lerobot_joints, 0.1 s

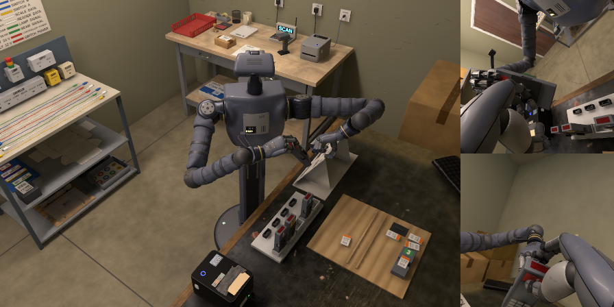R joints 59 16 -42 107 113 -48 -15, 391 120 1327, -35 79 -51, 14 58 80, 23, tips 15 25 124, 24 63 125, 6 63 125, -10 43 56, -22 41 51. L joints 103 80 -79 114 140 -75 -78, 403 242 1261, 34 -27 -90, 36 92 -14, 13, tips 17 -27 106, 17 -67 107, 6 -43 73, -10 -40 65, -21 -39 58. Torso joints 791. Base. Camera 1597 -163 2362, -75 2 -66, 6 100 -4
{"right_j1.pos": 59.0, "right_j2.pos": 16.3, "right_j3.pos": -41.8, "right_j4.pos": 107.1, "right_j5.pos": 112.6, "right_j6.pos": -47.6, "right_j7.pos": -14.9, "right_grip.pos": 24, "right_thumb_x.pos": 15.2, "right_thumb_y.pos": 25.0, "right_thumb_z.pos": 124.4, "right_index_x.pos": 24.4, "right_index_y.pos": 62.7, "right_index_z.pos": 125.3, "right_middle_x.pos": 6.5, "right_middle_y.pos": 62.7, "right_middle_z.pos": 124.8, "right_ring_x.pos": -9.9, "right_ring_y.pos": 43.0, "right_ring_z.pos": 55.6, "right_little_x.pos": -21.6, "right_little_y.pos": 41.4, "right_little_z.pos": 50.5, "left_j1.pos": 103.1, "left_j2.pos": 79.6, "left_j3.pos": -78.6, "left_j4.pos": 114.3, "left_j5.pos": 139.5, "left_j6.pos": -75.3, "left_j7.pos": -78.3, "left_grip.pos": 13, "left_thumb_x.pos": 17.2, "left_thumb_y.pos": -27.2, "left_thumb_z.pos": 106.3, "left_index_x.pos": 17.3, "left_index_y.pos": -66.9, "left_index_z.pos": 107.5, "left_middle_x.pos": 6.5, "left_middle_y.pos": -43.1, "left_middle_z.pos": 73.1, "left_ring_x.pos": -9.7, "left_ring_y.pos": -40.5, "left_ring_z.pos": 64.7, "left_little_x.pos": -21.4, "left_little_y.pos": -39.0, "left_little_z.pos": 58.2, "t1.pos": 790.5, "forward.pos": 0.0, "left.pos": 0.0, "turn_left.pos": 0.0}

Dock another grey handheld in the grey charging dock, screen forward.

{"right_j1.pos": 66.8, "right_j2.pos": 20.4, "right_j3.pos": -53.4, "right_j4.pos": 115.6, "right_j5.pos": 89.6, "right_j6.pos": -35.5, "right_j7.pos": 14.1, "right_grip.pos": 8, "right_thumb_x.pos": 19.9, "right_thumb_y.pos": 65.2, "right_thumb_z.pos": 106.8, "right_index_x.pos": 20.5, "right_index_y.pos": 43.5, "right_index_z.pos": 118.3, "right_middle_x.pos": 5.6, "right_middle_y.pos": 47.2, "right_middle_z.pos": 117.5, "right_ring_x.pos": -10.0, "right_ring_y.pos": 43.3, "right_ring_z.pos": 55.4, "right_little_x.pos": -21.0, "right_little_y.pos": 40.6, "right_little_z.pos": 51.1, "left_j1.pos": 106.5, "left_j2.pos": 80.4, "left_j3.pos": -77.0, "left_j4.pos": 110.8, "left_j5.pos": 135.7, "left_j6.pos": -79.3, "left_j7.pos": -62.7, "left_grip.pos": 16, "left_thumb_x.pos": 16.5, "left_thumb_y.pos": -25.9, "left_thumb_z.pos": 106.4, "left_index_x.pos": 17.0, "left_index_y.pos": -67.8, "left_index_z.pos": 107.7, "left_middle_x.pos": 6.5, "left_middle_y.pos": -44.0, "left_middle_z.pos": 74.6, "left_ring_x.pos": -9.7, "left_ring_y.pos": -40.4, "left_ring_z.pos": 66.3, "left_little_x.pos": -21.4, "left_little_y.pos": -39.0, "left_little_z.pos": 60.0, "t1.pos": 790.5, "forward.pos": 0.0, "left.pos": 0.0, "turn_left.pos": 0.0}
